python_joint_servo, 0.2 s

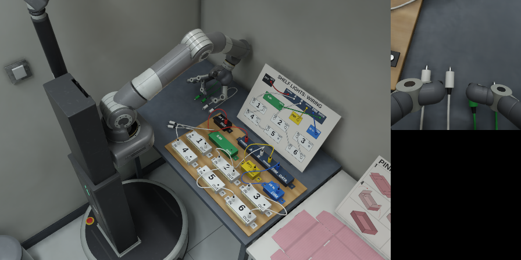R joints 13 57 24 77 -47 107 -121, 546 31 881, -62 4 -78, -12 98 14, 22, tips 0 -24 158, 30 125 157, 0 21 160, -30 125 157. Torso joints 753. Base. Camera -321 -952 2187, 40 50 -76, 78 -63 0
arm.servo_j([0.221, 1.000, 0.412, 1.342, -0.816, 1.859, -2.110])
arm.gripper.move(0.022)
arm.move_thumb(0.000, -0.024, 0.158)
arm.move_index(0.030, 0.125, 0.157)
arm.move_middle(0.000, 0.021, 0.160)
arm.move_ring(-0.030, 0.125, 0.157)
torso.move(0.753)
base.move(0.000, 0.000, 0.000)

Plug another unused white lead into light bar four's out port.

arm.servo_j([0.217, 1.002, 0.414, 1.353, -0.815, 1.822, -2.096])
arm.gripper.move(0.023)
arm.move_thumb(0.000, -0.023, 0.157)
arm.move_middle(0.000, 0.022, 0.160)
